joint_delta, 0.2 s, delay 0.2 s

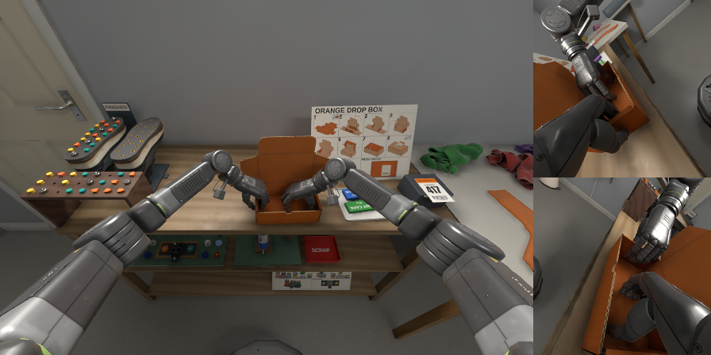R joints 59 28 -63 65 89 -63 -55, 545 -111 817, 0 0 -100, 20 98 0, 59, tips 15 9 125, 22 83 125, 4 83 125, -13 85 121, -27 87 109. L joints 60 17 -59 60 87 -70 -61, 538 39 833, 0 -2 -100, -1 100 -2, 3, tips 15 -41 122, 18 -59 125, 4 -59 124, -13 -59 121, -28 -59 109. Torso joints 312. Base. Head 0 42. Camera 85 0 1409, 73 0 -69, 0 -100 0

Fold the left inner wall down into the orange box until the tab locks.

R494497496491496504494502t500500500i499504500m499502501r500500500l500500500 L501499501500499499500497t504471485i502522490m501509497r500503499l500501500 T499 B500500500
